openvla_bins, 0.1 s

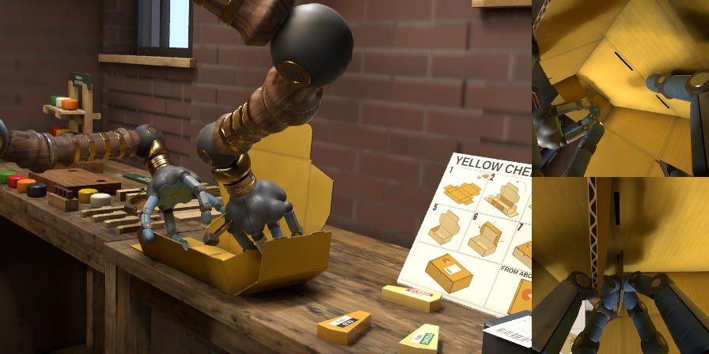R 32 160 1480, 41 78 48, 6 -54 84, 3, tips 0 -11 178, 11 1 178, 0 11 178, -11 -1 177. L -153 121 1650, 47 73 -50, -42 68 60, 86, tips 0 58 179, 119 0 172, 0 -47 179, -114 0 173. Base. Camera 452, 4 -99 -16

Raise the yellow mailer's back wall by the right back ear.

128 128 128 128 128 128 0 128 128 128 128 128 128 128 128 128 128 128 128 128 128 128 128 128 128 136 128 128 128 125 128 129 128 128 128 131 128 129 128 128 128
